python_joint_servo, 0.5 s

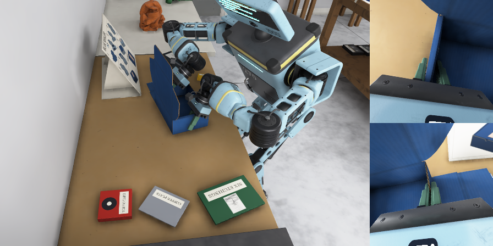R joints 113 50 -93 139 28 -93 95, 500 -197 47, 76 -8 -65, -10 -99 0, 3. L joints 117 23 -89 116 55 -94 84, 505 48 26, 48 2 -88, -12 -99 -9, 23. Torso joints 307. Base. Camera 992 829 841, -39 -65 -66, -87 49 3
right.servo_j([1.975, 0.871, -1.615, 2.431, 0.493, -1.623, 1.661])
right.gripper.move(0.003)
left.servo_j([2.037, 0.394, -1.549, 2.031, 0.966, -1.646, 1.463])
left.gripper.move(0.023)
torso.move(0.307)
base.move(0.000, 0.000, 0.000)

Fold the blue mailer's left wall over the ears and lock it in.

right.servo_j([1.963, 0.874, -1.629, 2.427, 0.471, -1.614, 1.664])
right.gripper.move(0.004)
left.servo_j([2.042, 0.398, -1.557, 2.039, 0.942, -1.658, 1.462])
left.gripper.move(0.007)
